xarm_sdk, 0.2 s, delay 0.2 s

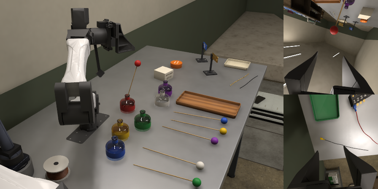R 399 -295 114, -7 0 -100, 1 100 0, 75. L 141 474 269, 62 78 -9, -78 62 -7, 75. Camera 593 -432 608, -35 81 -47, 92 40 0
right.set_servo_cartesian([398.8, -295.5, 114.0, 179.8, -4.1, 179.4])
right.set_gripper_position(850)
left.set_servo_cartesian([140.7, 473.7, 269.1, -139.3, 83.5, -87.8])
left.set_gripper_position(848)

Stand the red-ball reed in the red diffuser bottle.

left.set_servo_cartesian([140.6, 472.4, 272.2, -138.5, 83.7, -86.9])
